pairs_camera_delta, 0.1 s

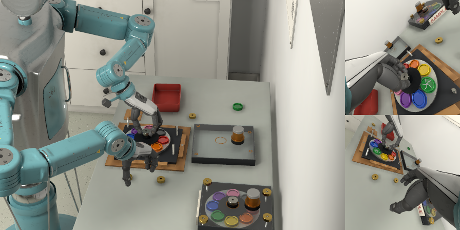R -94 167 1620, 1 82 57, 68 -43 60, 70, tips 15 4 124, 23 90 125, 6 90 125. L -85 50 1841, 0 83 56, -100 -5 8, 19, tips 14 -29 124, 24 -63 125, 6 -64 124. Base. Camera 1150, -1 -82 -57

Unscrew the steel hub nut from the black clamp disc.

R: position x=+0 y=+0 z=+0 grip=-1 thumb thumb_x=+0 thumb_y=+0 thumb_z=+0 index index_x=+0 index_y=+0 index_z=+0 middle middle_x=+0 middle_y=+0 middle_z=+0 | L: position x=+0 y=+1 z=-1 rotation rx=+0.3 ry=-24.5 rz=-16.4 grip=-15 thumb thumb_x=+4 thumb_y=-14 thumb_z=-4 index index_x=-1 index_y=+6 index_z=-2 middle middle_x=-1 middle_y=+5 middle_z=-1 | base forward=+0 left=+0 turn_left=+0.0
